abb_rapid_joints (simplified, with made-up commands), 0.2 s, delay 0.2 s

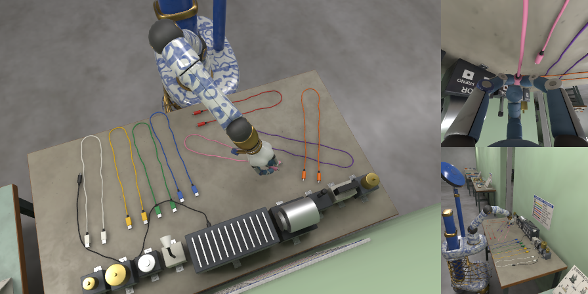R joints 42 33 58 104 -7 33 -103, 583 122 75, 33 43 -84, -45 85 26, 13, tips 0 -7 146, 10 13 142, 18 -10 95. Torso joints 402. Base. Camera 858 -187 1086, -37 15 -92, 33 94 2
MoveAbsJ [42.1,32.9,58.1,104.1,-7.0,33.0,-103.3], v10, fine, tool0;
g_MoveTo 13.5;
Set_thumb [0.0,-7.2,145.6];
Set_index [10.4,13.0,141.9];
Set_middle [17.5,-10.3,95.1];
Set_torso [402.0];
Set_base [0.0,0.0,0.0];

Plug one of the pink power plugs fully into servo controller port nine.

MoveAbsJ [38.8,24.0,56.7,94.2,-3.9,43.3,-91.2], v300, fine, tool0;
g_MoveTo 0.4;
Set_thumb [0.0,4.9,138.5];
Set_index [-1.5,-3.0,132.3];
Set_middle [17.9,-9.9,94.7];
